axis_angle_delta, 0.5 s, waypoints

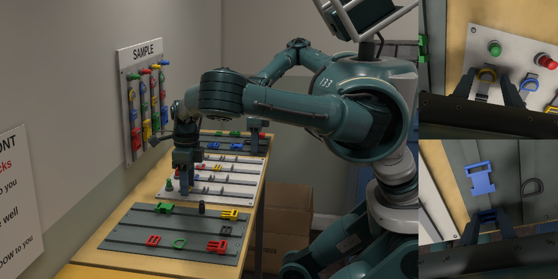R 323 -233 16, 0 0 -100, 1 -100 0, 32. L 461 119 17, -1 -1 -100, 1 -100 1, 47. Base. Camera 170 1119 503, 21 -92 -32, -98 -22 -1

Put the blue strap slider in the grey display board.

right position: 1.2 4.5 4.4; rotation: 0.77 -0.62 -0.14 0.1; gripper: 2.1
left position: -0.7 3.1 4.2; rotation: -0.07 -0.31 -0.95 0.5
base: 0.0 0.0 0.0
